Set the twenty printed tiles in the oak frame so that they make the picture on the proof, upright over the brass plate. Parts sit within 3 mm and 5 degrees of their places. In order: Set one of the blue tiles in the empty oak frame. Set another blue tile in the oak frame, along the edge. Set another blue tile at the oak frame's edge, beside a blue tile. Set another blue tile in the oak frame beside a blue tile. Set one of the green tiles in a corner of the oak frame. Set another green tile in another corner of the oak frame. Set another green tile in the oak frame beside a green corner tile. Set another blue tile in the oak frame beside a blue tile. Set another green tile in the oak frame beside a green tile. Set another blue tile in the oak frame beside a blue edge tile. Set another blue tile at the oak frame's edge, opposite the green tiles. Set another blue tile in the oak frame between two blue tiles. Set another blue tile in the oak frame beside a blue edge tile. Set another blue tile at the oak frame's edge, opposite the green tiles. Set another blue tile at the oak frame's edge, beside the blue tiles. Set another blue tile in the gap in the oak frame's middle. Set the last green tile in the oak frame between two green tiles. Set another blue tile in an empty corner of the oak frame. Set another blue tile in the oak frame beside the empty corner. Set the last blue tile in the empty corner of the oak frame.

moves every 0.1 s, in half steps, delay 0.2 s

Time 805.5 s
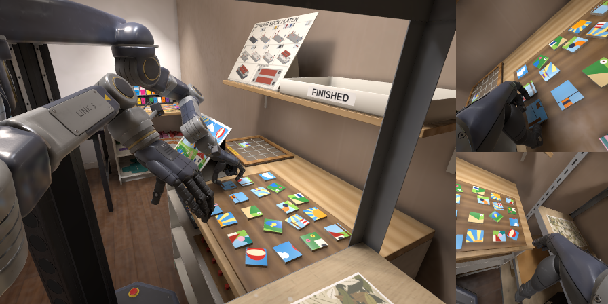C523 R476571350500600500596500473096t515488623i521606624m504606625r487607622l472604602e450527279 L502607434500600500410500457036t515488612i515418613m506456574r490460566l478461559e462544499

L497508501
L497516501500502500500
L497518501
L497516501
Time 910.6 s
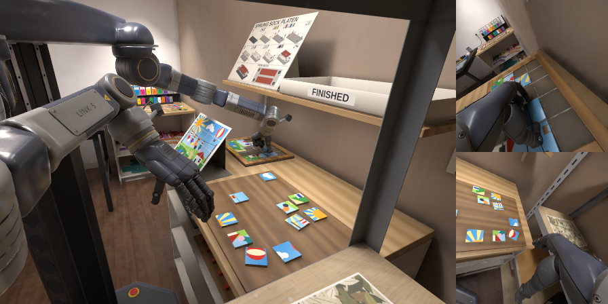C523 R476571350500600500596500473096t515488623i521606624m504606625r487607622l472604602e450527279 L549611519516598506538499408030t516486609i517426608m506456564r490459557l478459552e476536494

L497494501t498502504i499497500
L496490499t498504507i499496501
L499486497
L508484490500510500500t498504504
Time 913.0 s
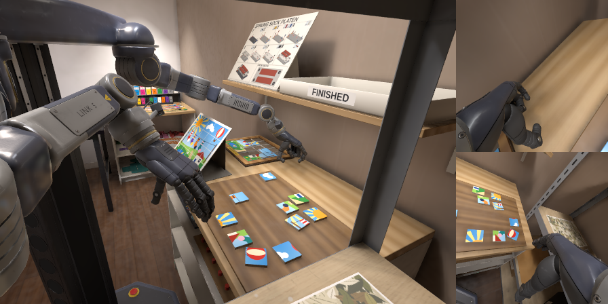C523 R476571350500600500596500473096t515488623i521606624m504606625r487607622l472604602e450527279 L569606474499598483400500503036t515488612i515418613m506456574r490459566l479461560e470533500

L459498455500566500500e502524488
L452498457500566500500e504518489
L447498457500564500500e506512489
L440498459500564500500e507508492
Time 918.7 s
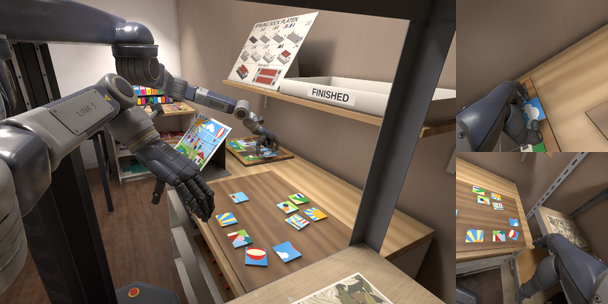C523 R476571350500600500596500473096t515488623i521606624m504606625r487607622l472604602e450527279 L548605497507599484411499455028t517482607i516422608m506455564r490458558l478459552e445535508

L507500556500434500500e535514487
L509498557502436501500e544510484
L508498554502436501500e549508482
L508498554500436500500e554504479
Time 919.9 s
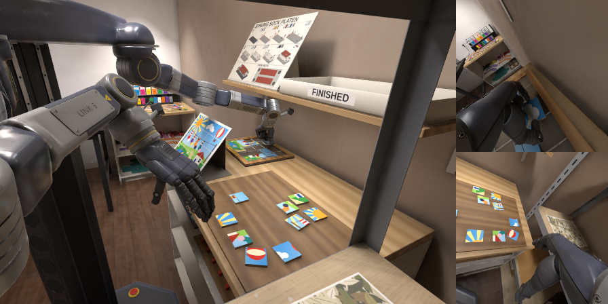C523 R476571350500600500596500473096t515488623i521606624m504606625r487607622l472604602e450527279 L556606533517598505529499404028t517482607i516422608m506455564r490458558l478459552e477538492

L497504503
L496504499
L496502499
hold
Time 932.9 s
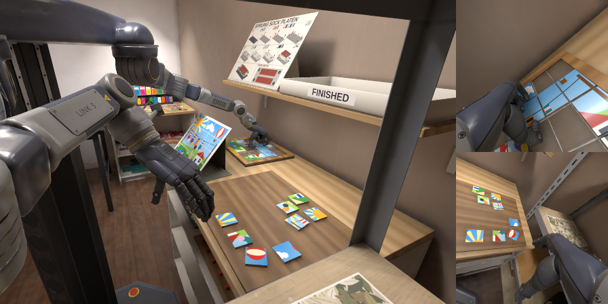C523 R476571350500600500596500473096t515488623i521606624m504606625r487607622l472604602e450527279 L543611530500600500407500463029t516483607i516423608m506456565r490458558l479459553e446533508

Lt500498499i500503499
L497496497t500499500i500500501
L496492499t500502500i500498500
L498490499t499503502i499497503
L498486499t499506504i499495505m500500501r500500501l500500501e503488503
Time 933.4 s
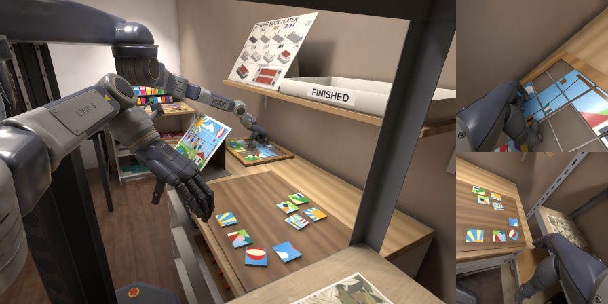C523 R476571350500600500596500473096t515488623i521606624m504606625r487607622l472604602e450527279 L543611530500600500407500463029t516483607i516423608m506456565r490458558l479459553e446533509

L500482496t499504503i499497504m500501505r500502503l500501504
L506480483500506500500t500503503m500501507r500502503
L513482464500514500500m500500506r500502503l500500503
L520486439500526500500t500500501m500500504r500500502l500500502
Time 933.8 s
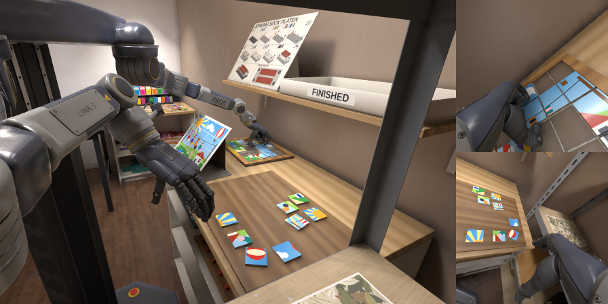C523 R476571350500600500596500473096t515488623i521606624m504606625r487607622l472604602e450527279 L543609530500600500407500463036t515487610i515418612m506456566r490459559l478459554e445531509

L521490418500534500500m500500503r500500502e514502497
L521494397500544500500r500500502l500500501e517504495
L517496383500550500500r500500502l500500501e517508494
L509496376498554499500r500500502e520514492
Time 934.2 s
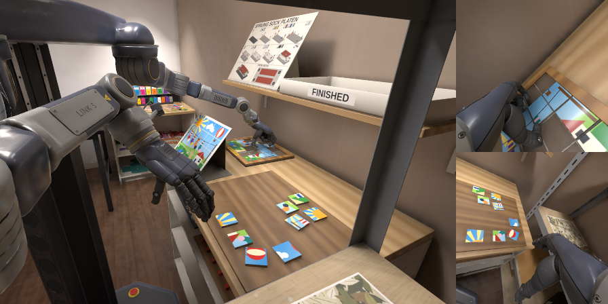C523 R476571350500600500596500473096t515488623i521606624m504606625r487607622l472604602e450527279 L547606517500600500402500480036t515488612i515418613m506457573r490461563l478460557e447530509

L501496375498556499500e516516491
L492498376500556500500r500499501l501501501e519516490
L487498378500556500500r500499501e521516489
L483498379498556499500e524518487
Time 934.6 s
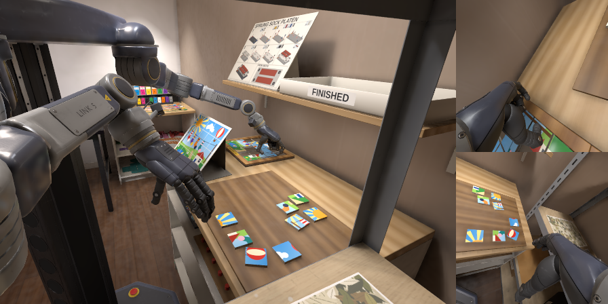C523 R476571350500600500596500473096t515488623i521606624m504606625r487607622l472604602e450527279 L550606491500600500402500521036t515488612i515418613m506457574r490461565l478460558e451533507

L477496383498556499500e526516486
L474496386500556500500e531514484
L470498389500556500500e537514481
L466500390499558502500e542514477
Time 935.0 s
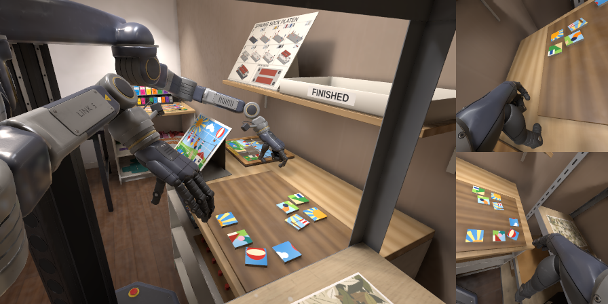C523 R476571350500600500596500473096t515488623i521606624m504606625r487607622l472604602e450527279 L547606464500600500420500560036t515488612i515418613m506457574r490460566l479460559e456536505

L464498389499560502500e548510473
L462498390500560500500e552510468
L460498394498560499500e554510464
L459498396498560499500e558508457
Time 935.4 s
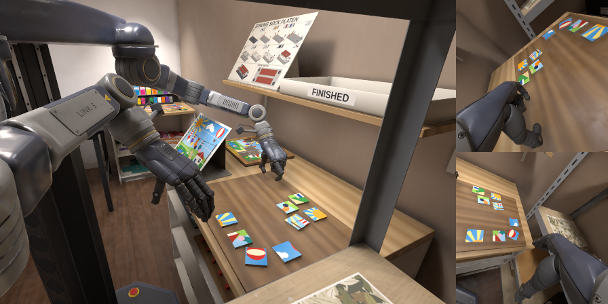C523 R476571350500600500596500473096t515488623i521606624m504606625r487607622l472604602e450527279 L540605439500600500454499589036t515488612i515418613m506457574r490460566l479460559e465538500

L458498399500560500500e563506451
L457500403500560500500e563504444
L456500405500560500500e564502436
L457500408500560500500e562502429
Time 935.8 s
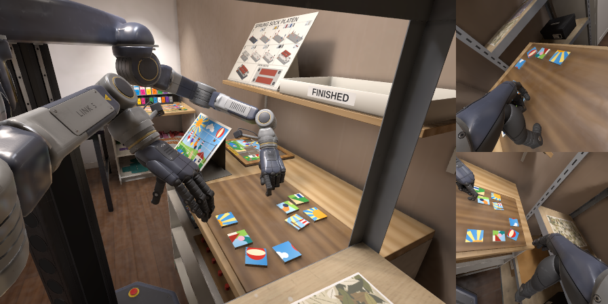C523 R476571350500600500596500473096t515488623i521606624m504606625r487607622l472604602e450527279 L531605416500600500500500600036t515488612i515418613m506457574r490460566l479460559e477540491

L457500409499560502500e561500420
L457498414500560500500e557498414
L458498416498560499500e551498408
L458500418498560499500e545496401
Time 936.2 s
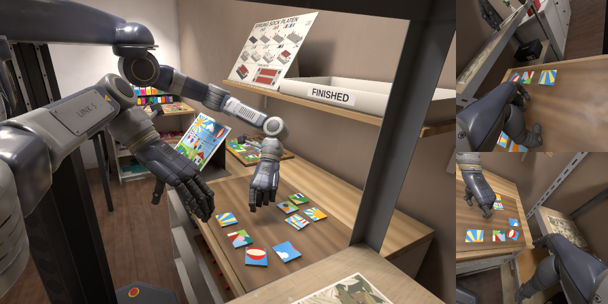C523 R476571350500600500596500473096t515488623i521606624m504606625r487607622l472604602e450527279 L522606395500600500545500589036t515488612i515418613m506457574r490460566l479460559e491540476

L458500423500558500500e538492397
L464500436500552500500
L472500449500542500500
L480500467500528500500
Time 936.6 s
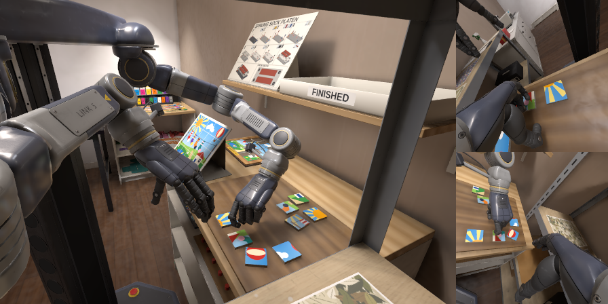C523 R476571350500600500596500473096t515488623i521606624m504606625r487607622l472604602e450527279 L513606377500600500580500559036t515488612i515418613m506457574r490460566l479460559e501539455

L486500480500518500500
L493502491
L498504499
hold
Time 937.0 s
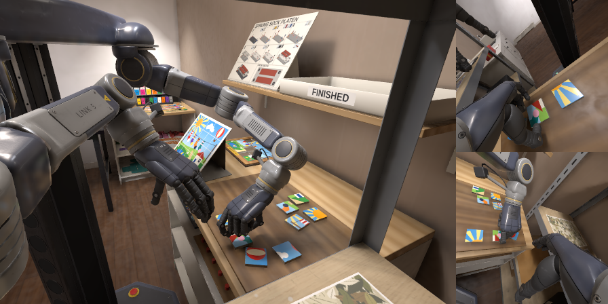C523 R476571350500600500596500473096t515488623i521606624m504606625r487607622l472604602e450527279 L508606369500600500592500538036t515488612i515418613m506457574r490460566l479460559e503538442

L497502501
hold
hold
hold
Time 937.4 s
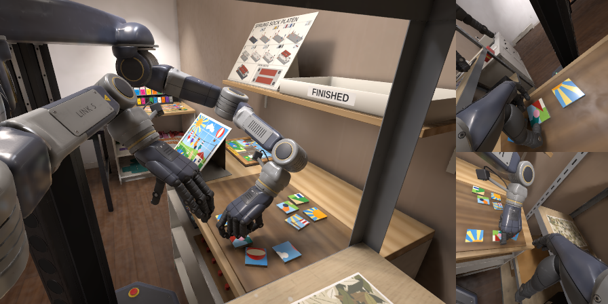C523 R476571350500600500596500473096t515488623i521606624m504606625r487607622l472604602e450527279 L508607368500600500593500538036t515488612i515418613m506457574r490460566l479460559e503539441

hold
hold
L499500504
L498500506
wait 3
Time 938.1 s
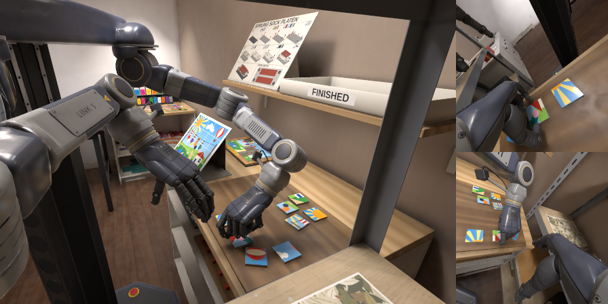C523 R476571350500600500596500473096t515488623i521606624m504606625r487607622l472604602e450527279 L508607369500600500593500538036t515488612i515418613m506457574r490460566l479460559e503539442

L497508503500502500500
L496516505
L496518505
L499516504
L499512502
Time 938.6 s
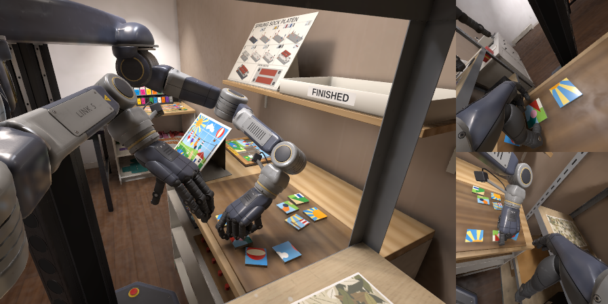C523 R476571350500600500596500473096t515488623i521606624m504606625r487607622l472604602e450527279 L508609369500600500593500537036t515488612i515418613m506457574r490460566l479460559e502540442

L498508499
hold
hold
Lt500496495i501504495
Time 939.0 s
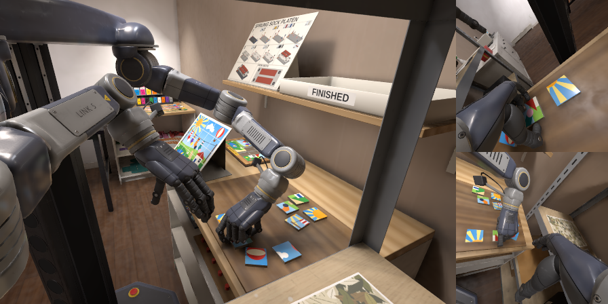C523 R476571350500600500596500473096t515488623i521606624m504606625r487607622l472604602e450527279 L508612370500600500593500537036t516488612i515418613m506457574r490460566l479460559e502541441

Lt500495495i501505495
Li501505496
Lt501496498i501504499
Lt500499500i500501500
Lt500497500i500503500m500500497r500500497l500500498
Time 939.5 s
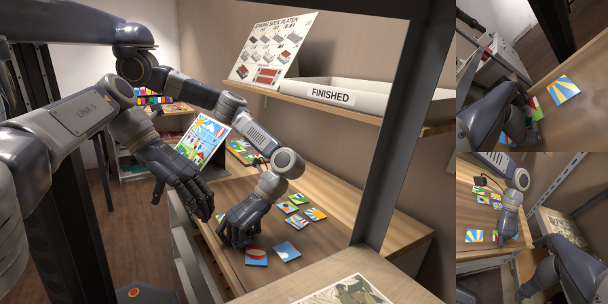C523 R476571350500600500596500473096t515488623i521606624m504606625r487607622l472604602e450527279 L508612369500600500593500537028t516483607i516423608m506457574r490460566l479460559e502541441

L499498502
L499494502t500495499i501505499m500500497r500500497l501500497
L499488502m500500497r500500497e504490501
L497478501m500500497l501499498e506484502
L499472502m500500497r500500497l500500498
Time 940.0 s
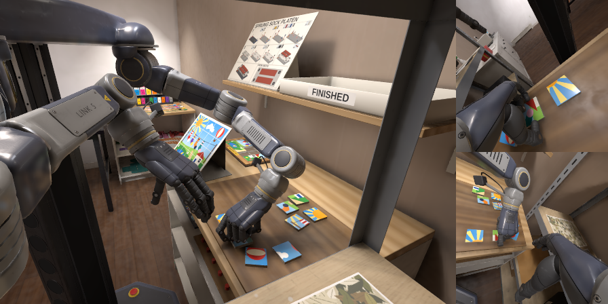C523 R476571350500600500596500473096t515488623i521606624m504606625r487607622l472604602e450527279 L508612370500600500593500537028t516483607i516423608m506456571r490460563l479460557e502541441

L514476509500492500500m500500497r500500497l500500498
L528486521500480500500
L541492545500472500500m500500497r500499498l500499498
L545494570498466499500e489500571
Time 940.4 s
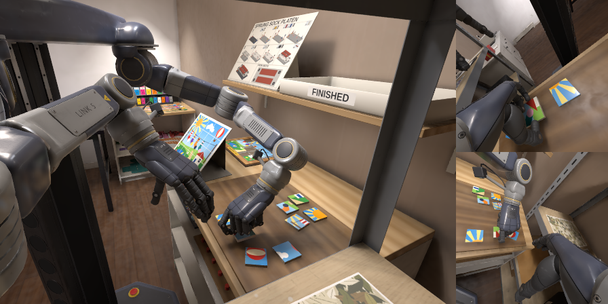C523 R476571350500600500596500473096t515488623i521606624m504606625r487607622l472604602e450527279 L510607371500600500591500541028t516483607i516423608m506456567r490460559l479460554e503538443

L544496595498462499500e479500592
L538496612500462500500m500499499r500498499e468500599
L531498618500462500500e458502597
L526498620500464500500e452500591
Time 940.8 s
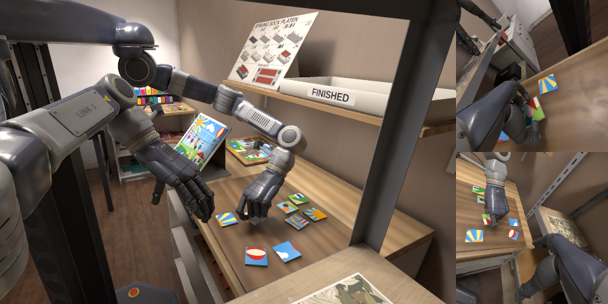C523 R476571350500600500596500473096t515488623i521606624m504606625r487607622l472604602e450527279 L521606388500600500577500564028t516483607i516423608m506456565r490459558l478459553e500538459

L522498621502466501500e449500581
L520498620502466501500e445498574
L516498619500468500500e444498565
L514498618500468500500e445496557
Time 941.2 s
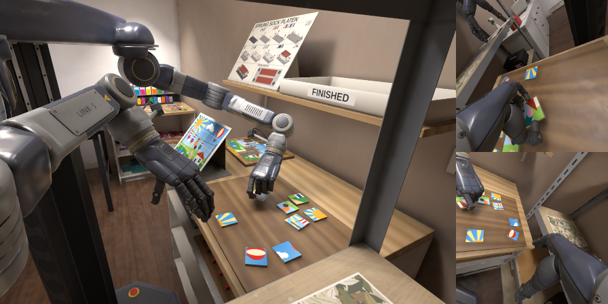C523 R476571350500600500596500473096t515488623i521606624m504606625r487607622l472604602e450527279 L527606415500600500556500583029t516483607i516423608m506455564r490458557l478459552e489538480

L511498615502470501500e449498545
L510498612502470501500e454496538
L510500612500468500500e456496533
L510500619501468498500e457496529
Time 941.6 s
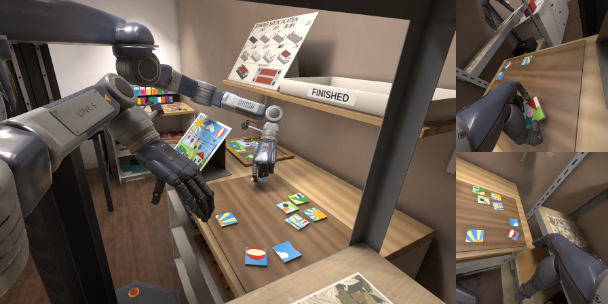C523 R476571350500600500596500473096t515488623i521606624m504606625r487607622l472604602e450527279 L530605441500600500535500594029t516483607i516423608m506455564r490458557l478459552e476538493

L509498620503466499500e463492525
L509498620502466501500e472494518
L506498622500466500500e478496513
L505500621500464500500e484494509
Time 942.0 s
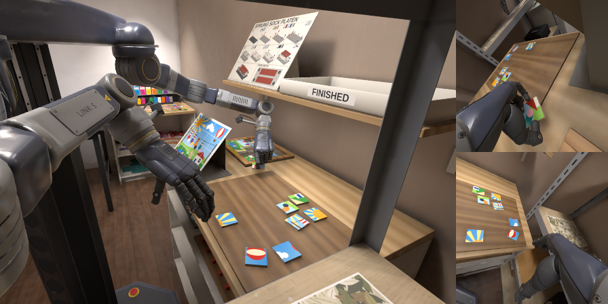C523 R476571350500600500596500473096t515488623i521606624m504606625r487607622l472604602e450527279 L533606468500600500509500600029t516483607i516423608m506455564r490458557l478459552e466537500

L505498619502464501500e495496502
L504500617502464501500e507494498
L503500601503468499500e514492497
L504498582503474499500e520492492
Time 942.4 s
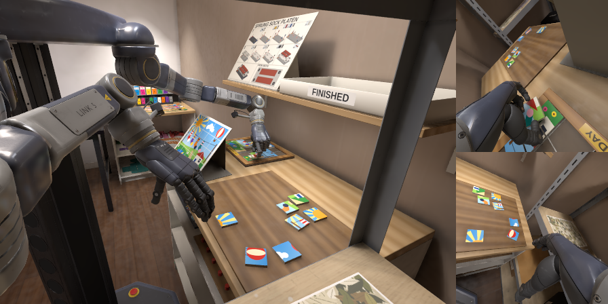C523 R476571350500600500596500473096t515488623i521606624m504606625r487607622l472604602e450527279 L534606495499600499482501598029t516483607i516423608m506455564r490458557l478459552e462536502

L500498558503480499500e519496494
L500500536502488501500e516496491
L498504516500494500500e518500492
L499506502
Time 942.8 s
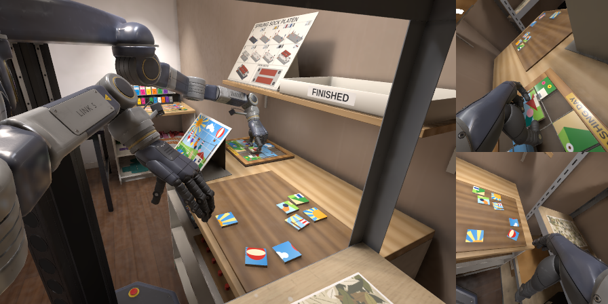C523 R476571350500600500596500473096t515488623i521606624m504606625r487607622l472604602e450527279 L535606512500600500464500593029t516483607i516423608m506455564r490458557l478459552e466535501

hold
hold
L496498499
hold
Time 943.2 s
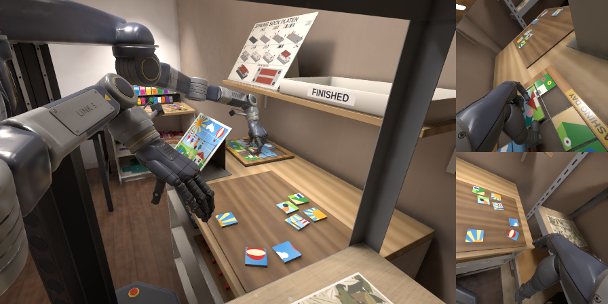C523 R476571350500600500596500473096t515488623i521606624m504606625r487607622l472604602e450527279 L535608513500600500462500593029t516483607i516423608m506455564r490458557l478459552e468535500

hold
hold
L498496495
hold
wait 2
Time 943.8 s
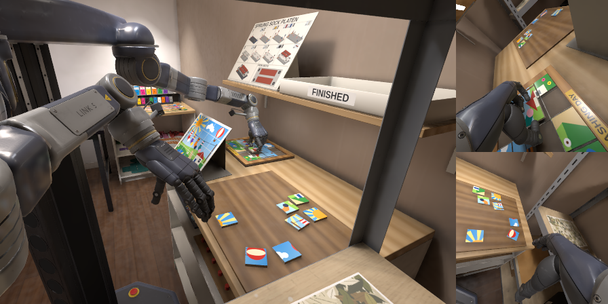C523 R476571350500600500596500473096t515488623i521606624m504606625r487607622l472604602e450527279 L535608513500600500462500593029t516483607i516423608m506455564r490458557l478459552e467535500

L497504497
L497512497
L497514497
L496510499
L496506499
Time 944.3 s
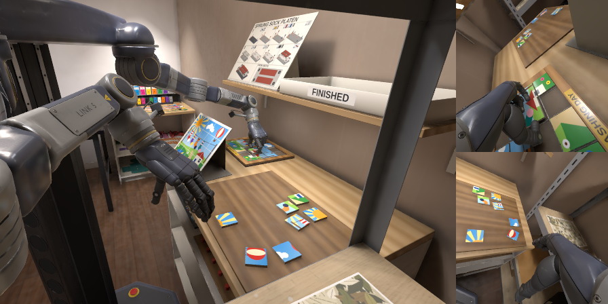C523 R476571350500600500596500473096t515488623i521606624m504606625r487607622l472604602e450527279 L535610512500600500462500593029t516483607i516423608m506455564r490458557l478459552e468536500

L496504499
hold
hold
Lt501496499i500504498
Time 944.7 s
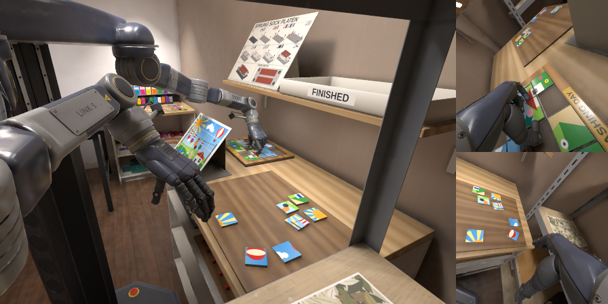C523 R476571350500600500596500473096t515488623i521606624m504606625r487607622l472604602e450527279 L535611513500600500462500593029t516483607i516423608m506455564r490458557l478459552e469537499

L499496497t500499500i500501500
L499494497t500501500i500499500
L498490499t499502500i500498501
L496486499t499504502i499496503
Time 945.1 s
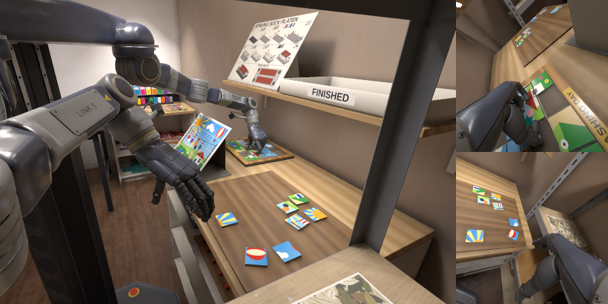C523 R476571350500600500596500473096t515488623i521606624m504606625r487607622l472604602e450527279 L535611512500600500462500593029t516483607i516423608m506455564r490458557l478459552e469537499

L495482496t499505505i499496505m500501503r500501502l500500502
L496482482501506498500m500500506l500500503
L495484462500514500500m500501507r500502506l500501503
L489488436500524500500m500500506
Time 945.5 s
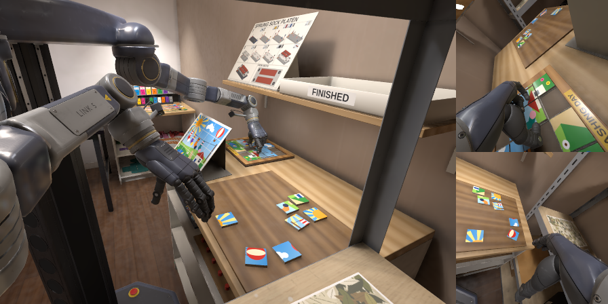C523 R476571350500600500596500473096t515488623i521606624m504606625r487607622l472604602e450527279 L535608512500600500463500593035t515488611i515419612m506456566r490458558l478459553e467536500

L487490414500532500500m500500504r499500504l500500502e484500509
L485494395500540500500m500500503r500500502l500500502e492498504
L484496381500548500500r500500502e506504496
L482498376500552500500r500500502l500500502e519504490
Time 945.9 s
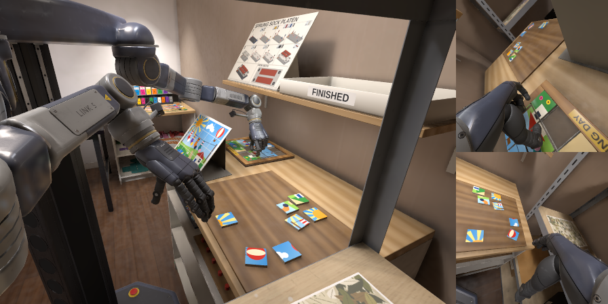C523 R476571350500600500596500473096t515488623i521606624m504606625r487607622l472604602e450527279 L533606496500600500483500599036t515489612i515418613m506456573r490460564l478460556e462536503

L480498375500552500500e528500487
L480498375498554499500e542502479
L479498377497556501500l501501501e549504471
L476498378499558502500e556504463
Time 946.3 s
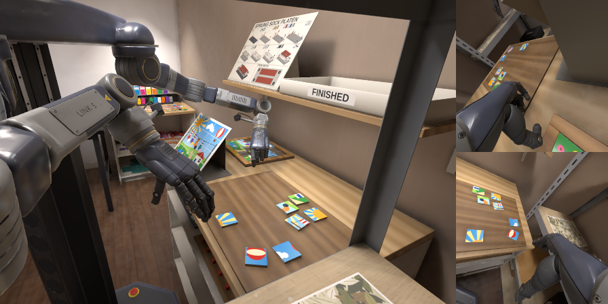C523 R476571350500600500596500473096t515488623i521606624m504606625r487607622l472604602e450527279 L529606469500600501522499597036t515489612i515418613m506457574r490460566l478460559e465536501

L477498383500560500500e563502455
L477498387498562499500e566498448
L475498393498560499500e567498439
L474498401500560500500e565498432
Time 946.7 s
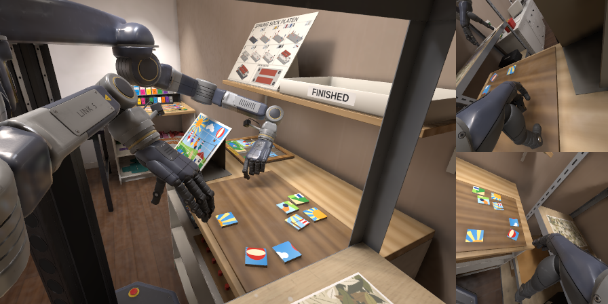C523 R476571350500600500596500473096t515488623i521606624m504606625r487607622l472604602e450528279 L525606443500600500563500577036t515489612i515418613m506457574r490460566l479461559e476536494

L474498407500560500500e563494427
L475498412500560500500
L475498418500560500500
L474500425500560500500
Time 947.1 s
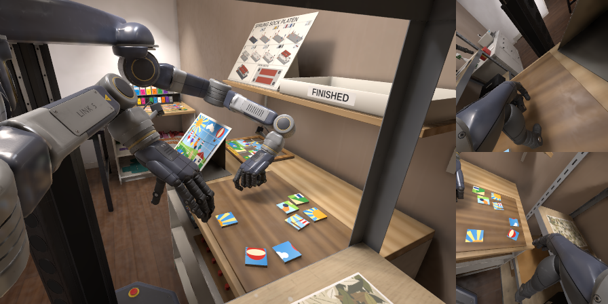C523 R476571350500600500596500473096t515488623i521606624m504606625r487607622l472604602e450527279 L519606421500600500592500540036t515489612i515418613m506457574r490460566l479461559e490535480

L474498431500560500500e540490415
L474498437500560500500e532488418
L474498444498560499500e524490422
L473500452498560499500e519492426
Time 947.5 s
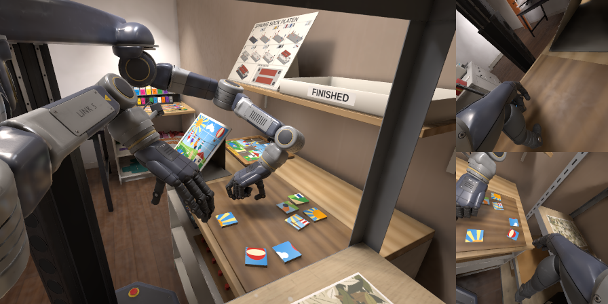C523 R476571350500600500596500473096t515488623i521606624m504606625r487607622l472604602e450527279 L514606405500600501600500494036t515489612i515418613m506457574r490460566l479461559e500534461

L473498458500560500500e513492430
L473498464500560500500e509494435
L473498469500560500500e507490441
L471500474500560500500e504488448
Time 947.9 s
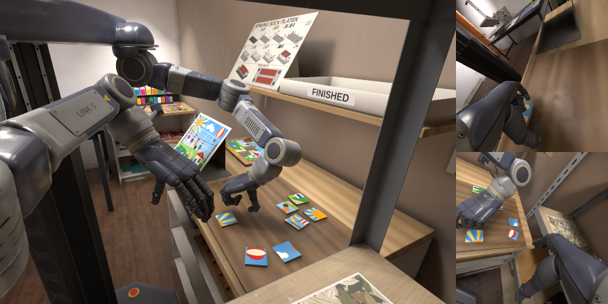C523 R476571350500600500596500473096t515488623i521606624m504606625r487607622l472604602e450527279 L508606394500600500586500449036t515489612i515418613m506457574r490460566l479461559e505532445

L471500481500560500500e503486458
L474498488500552500500
L481498495500540500500
L485500499500528500500
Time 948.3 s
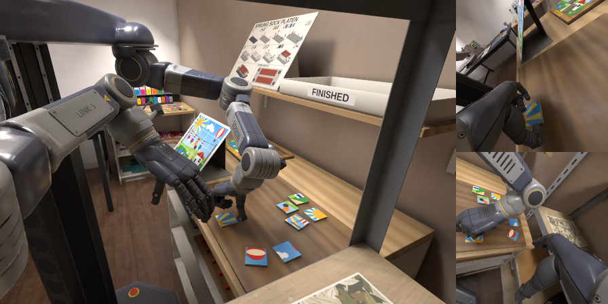C523 R476571350500600500596500473096t515488623i521606624m504606625r487607622l472604602e450527279 L503606389500600500555500416036t515489612i515418613m506457574r490460566l479461559e506530434

L489500500500518500500
L494502500500508500500
L497504501
L499504502500500500500
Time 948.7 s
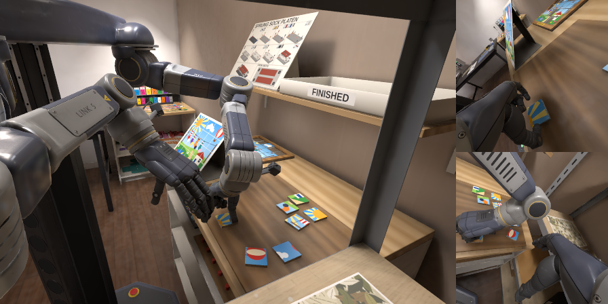C523 R476571350500600500596500473096t515488623i521606624m504606625r487607622l472604602e450527279 L500606388500600500537500407036t515489612i515418613m506457574r490460566l479461559e506529431

L499502502
hold
hold
hold
hold
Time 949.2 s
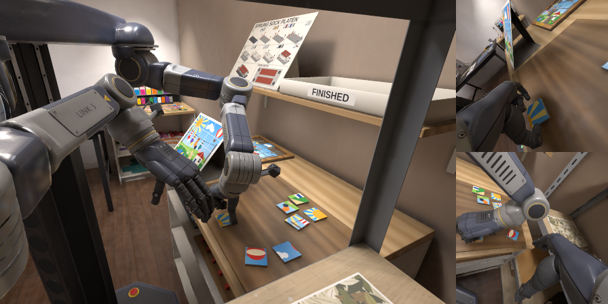C523 R476571350500600500596500473096t515488623i521606624m504606625r487607622l472604602e450527279 L500607388500600500537500407036t515489612i515418613m506457574r490460566l479461559e506529431

L499500504
hold
L499500504
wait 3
L500508500500498500500
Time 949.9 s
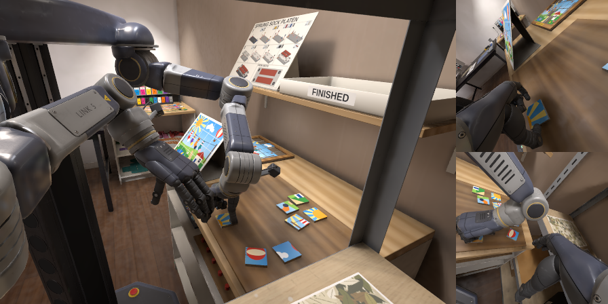C523 R476571350500600500596500473096t515488623i521606624m504606625r487607622l472604602e450527279 L500607388500600500537500407036t515489612i515418613m506457574r490460566l479461559e506529431

L501516498500496500500
L500518500500496500500
L499516502
L497512501
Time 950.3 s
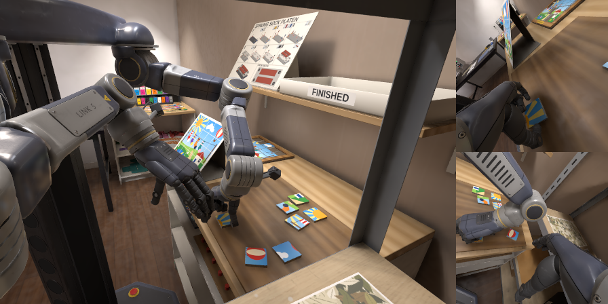C523 R476571350500600500596500473096t515488623i521606624m504606625r487607622l472604602e450527279 L500610388500600500539500408036t515489612i515418613m506457574r490460566l479461559e505530431

L498508499
hold
hold
hold
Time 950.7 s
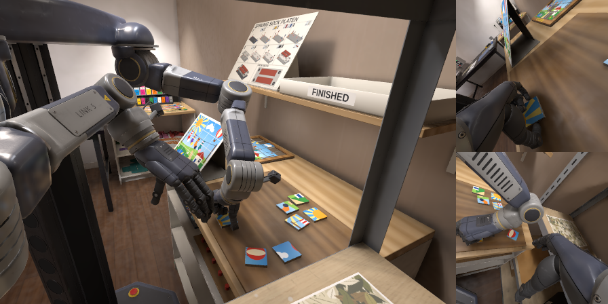C523 R476571350500600500596500473096t515488623i521606624m504606625r487607622l472604602e450527279 L500612388500600500539500408036t515488612i515418613m506457574r490460566l479461559e505532430

Lt501496495i501504494
Lt501495495i501505495
hold
Lt500495498i500504499
Lt500499500i500501500
Lt500497500i500503499m500500497r500500498l500500498
Lr500500497
